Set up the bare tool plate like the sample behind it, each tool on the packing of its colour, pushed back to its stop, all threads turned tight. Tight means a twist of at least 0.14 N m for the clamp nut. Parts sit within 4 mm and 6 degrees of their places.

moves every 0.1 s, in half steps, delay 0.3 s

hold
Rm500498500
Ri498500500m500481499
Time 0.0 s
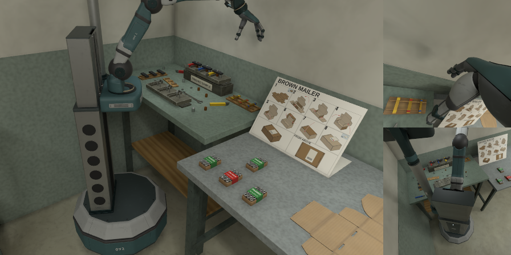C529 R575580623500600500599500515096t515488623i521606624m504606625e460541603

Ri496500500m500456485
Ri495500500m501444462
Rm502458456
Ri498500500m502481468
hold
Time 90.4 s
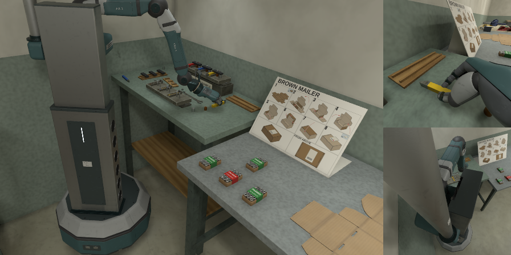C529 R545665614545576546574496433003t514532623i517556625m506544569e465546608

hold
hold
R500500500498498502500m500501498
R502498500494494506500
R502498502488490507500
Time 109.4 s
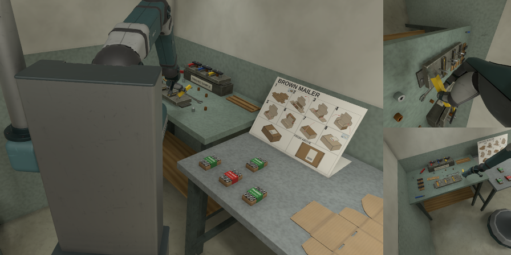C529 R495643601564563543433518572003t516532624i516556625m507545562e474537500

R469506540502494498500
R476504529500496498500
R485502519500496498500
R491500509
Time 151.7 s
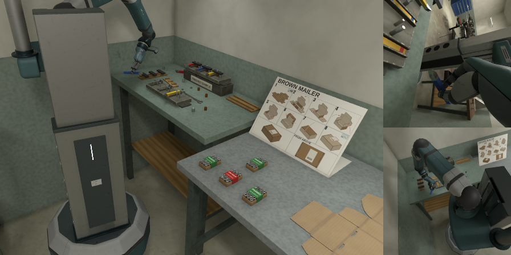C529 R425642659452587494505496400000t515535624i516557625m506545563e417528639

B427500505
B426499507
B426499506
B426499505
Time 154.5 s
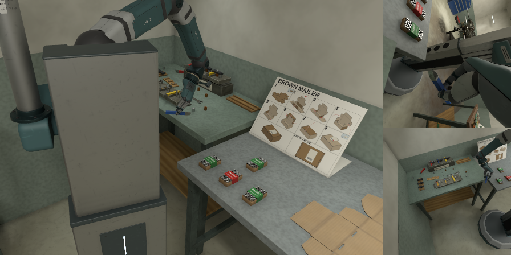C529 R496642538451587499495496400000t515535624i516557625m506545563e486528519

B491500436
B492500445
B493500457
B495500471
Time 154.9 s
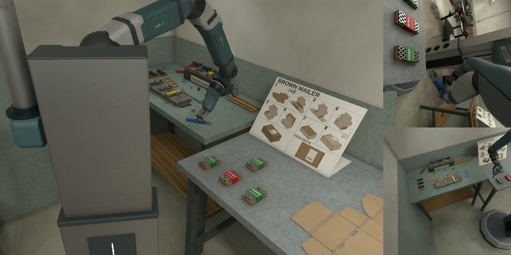C529 R517642520452587510473496404000t515535624i516557625m506545563e504528504

R498498502 B498500486
R498498504
R498500504
hold
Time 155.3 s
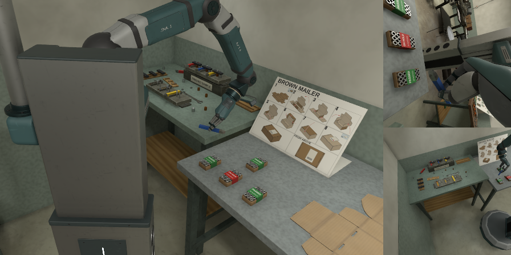C529 R529642507454587516461496408000t515535624i516557625m506545563e513528492

hold
R500486500
R498474502502498500500
R495470510508492499500
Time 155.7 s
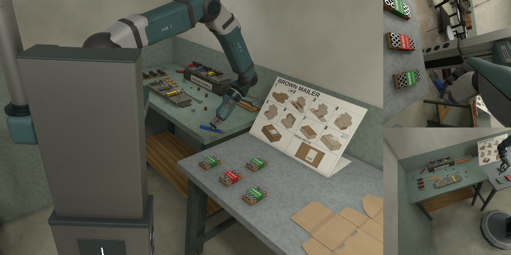C529 R529642506454587516460496408000t515535624i516557625m506545563e513528492

R491476519514484499500
R486484529518478499500
R484492533522474499500
R486498535524472498500
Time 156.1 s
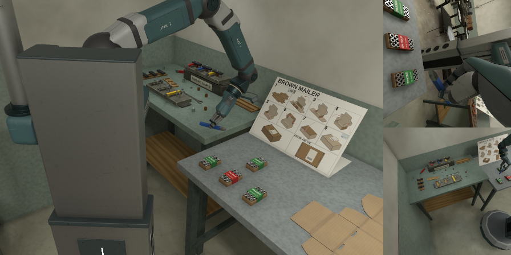C529 R528638507454587517463499407000t515535624i516557625m506545563e512524492

R486500535524472498500
R486500535524470498500
R486500535524470498500
R486500535522470497500
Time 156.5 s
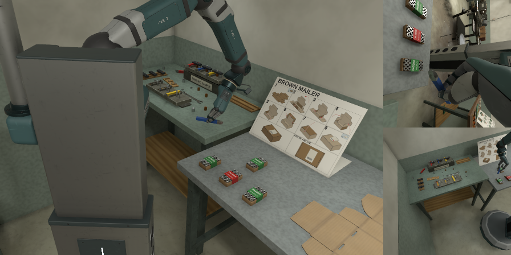C529 R525636514451585522480514403000t515535624i516557625m506545563e507519494

R484500535522470497500
R486500535520470497500
R486500535520468497500
R486500535520468497500
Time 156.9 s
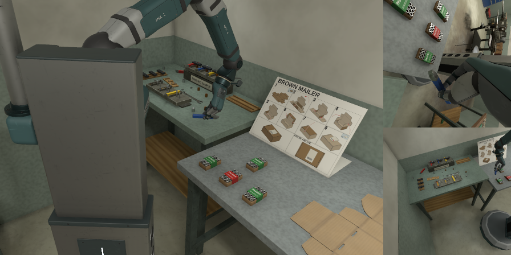C529 R522636522447581525502531405000t515535624i516557625m506545563e502516497

R486498535520468497500
R486498535520468497500
R486500537518468497500
R486500537518468497500
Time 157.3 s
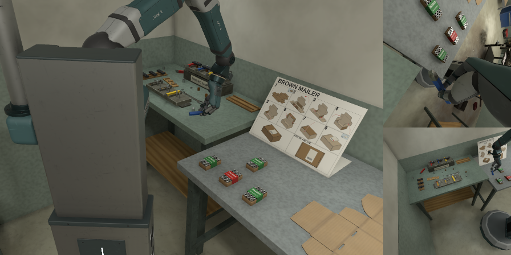C529 R518636530443578524524545414000t515535624i516557625m506545563e498513499

R486500537518468495500
R486500535518468495500
R486498535518468495500
R486498535516468495500
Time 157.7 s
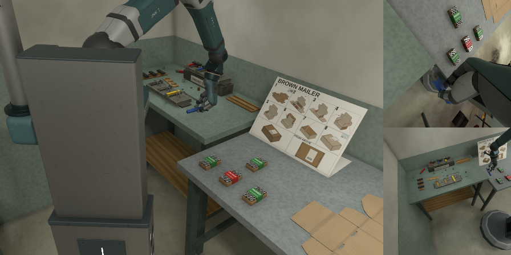C529 R515636538439576521545555429000t515536624i516557625m506545563e494511502

R486498537516466495500
R486500537516466495500
R486500537516466493500
R484498537516468493500
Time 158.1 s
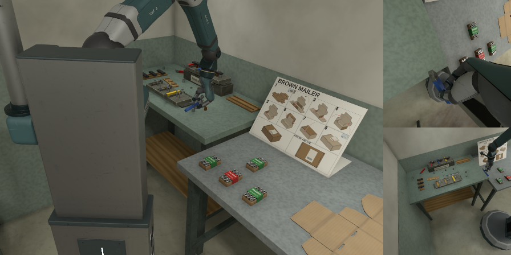C529 R511636546437576516561561450000t515536624i516557625m506545563e490510504

R484498539514468493500
R484498537514466493500
R484498537514466493500
R484498539515466491500
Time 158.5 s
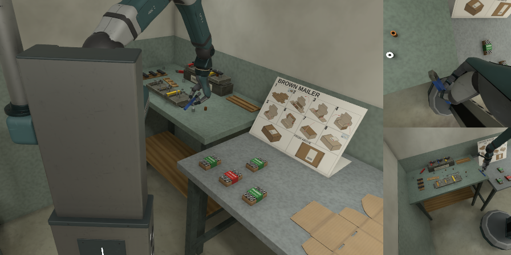C529 R508636554437578509574562475000t515536624i516557625m506545563e487509506

R482498539515466491500
R482498539515468491500
R482498539513468491500
R482498539513466489500
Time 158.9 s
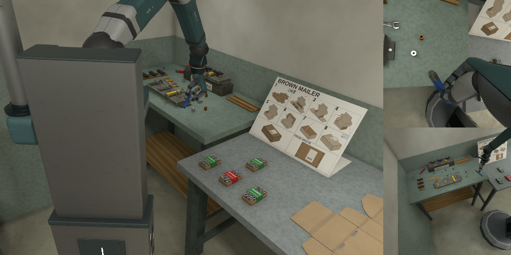C529 R504636562441580501580559501000t515536624i516557625m506545563e483509508

R480498537513466489500
R480498537513468489500
R480498539513468489500
R480498539513466487500
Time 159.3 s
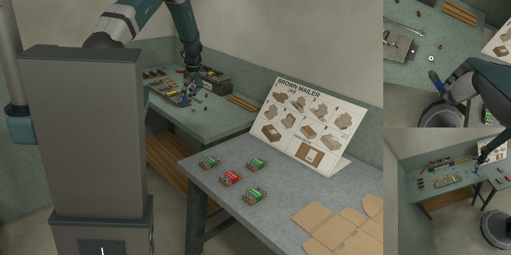C529 R501636570447585495581552527000t514536624i516557625m506545563e480510510

R480498535513470487500
R487498523508482493500
hold
hold
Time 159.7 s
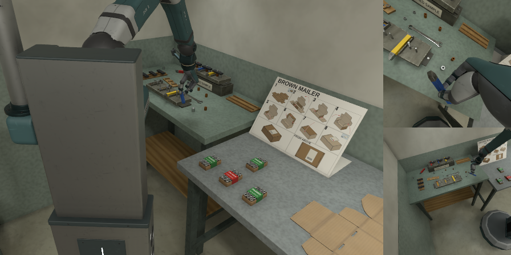C529 R497636578456589491575542551000t514535624i516557625m506545563e476511512

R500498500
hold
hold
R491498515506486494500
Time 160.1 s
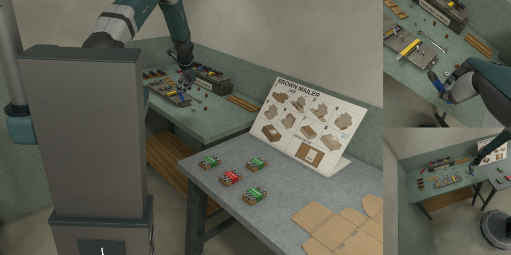C529 R495636581460591491572537558000t514535624i516557625m506545563e475511513

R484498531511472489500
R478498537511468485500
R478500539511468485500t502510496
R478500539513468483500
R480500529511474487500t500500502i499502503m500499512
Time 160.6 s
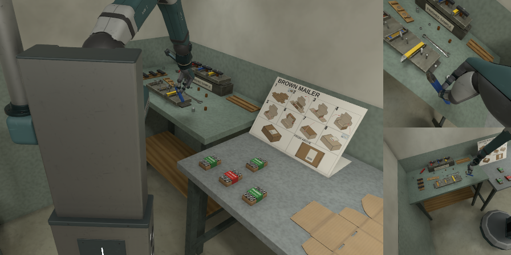C529 R494636584465593491568532566000t515541623i517551623m506545563e474511514

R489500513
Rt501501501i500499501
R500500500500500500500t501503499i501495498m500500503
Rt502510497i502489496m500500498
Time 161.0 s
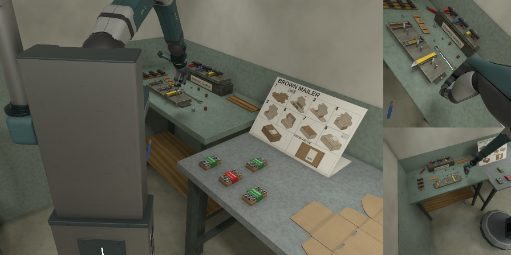C529 R490636592478597492554519582000t515541623i517552624m506544565e471513516

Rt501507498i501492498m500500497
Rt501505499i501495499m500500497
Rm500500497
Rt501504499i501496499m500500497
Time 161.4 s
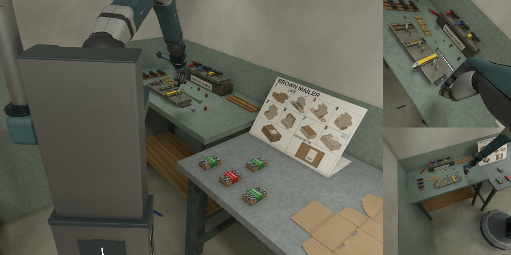C529 R490636592479597492553518583000t515541624i517551625m506543574e471513516

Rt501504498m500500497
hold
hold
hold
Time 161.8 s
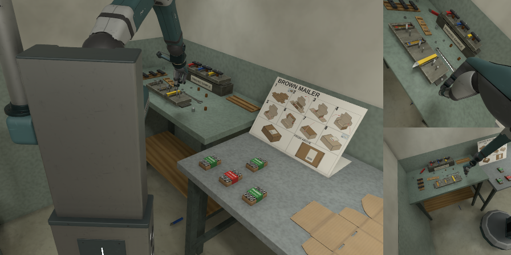C529 R490636592479597492553518583000t515540625i517551626m506544570e470513516

R496500494500496498500t500501499i500499499m500500501
R493500486502492496500t500491501i499511502m500500503
R488502475502488494500t500480500i498523501m500500505
R480504467503484490500t500478500i498527501m500500505
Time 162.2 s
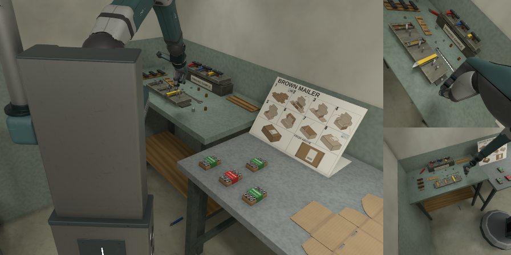C529 R490636592479597492553518583000t515540624i517551626m506544568e470513516

R475504456505478488500t500483499i499520499
R469504448505474484500i499511498
R467504444505472484500i500504499
R467506444505472482500
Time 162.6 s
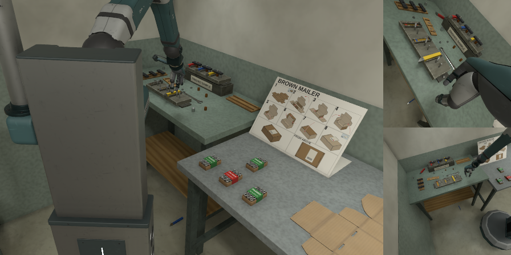C529 R487637586485599492545514588022t515521625i515572627m506543573e469510515

R467506444505472482500
R466506442505472482500t501500501i500499500
R467506444505472482500
R469506446503474482500
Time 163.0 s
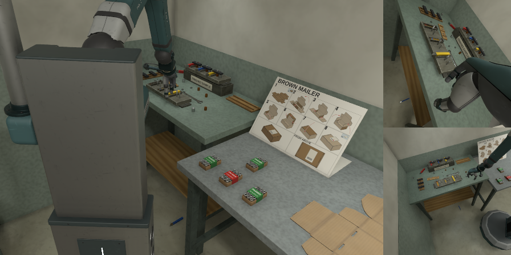C529 R481638574499600495527505596031t515515624i515579626m506543574e466505512

R473506452503476484500t500501500
R475504458503480486500
R480504465503484488500
R484504473503488490500
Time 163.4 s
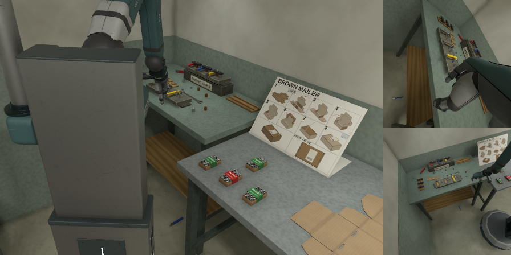C529 R475639563514599500507499600030t515515625i515578626m506543574e463502510

R489504481502492494500
R493502488500494496500
R494502494
hold
